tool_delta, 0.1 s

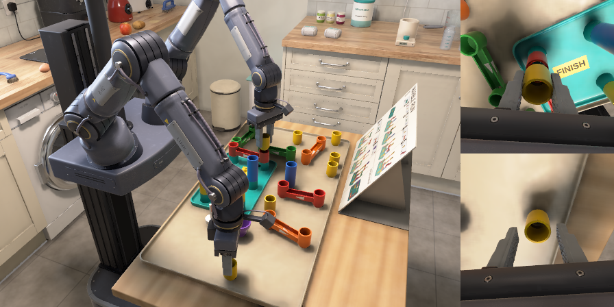R -16 699 610, 0 100 0, -13 0 -99, 49. L 98 644 1055, 0 100 0, -78 0 -62, 32. Base. Camera 761, -1 55 84, 100 2 0

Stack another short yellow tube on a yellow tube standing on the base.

R501500527500500500460 L500499512500500500468 B500500500
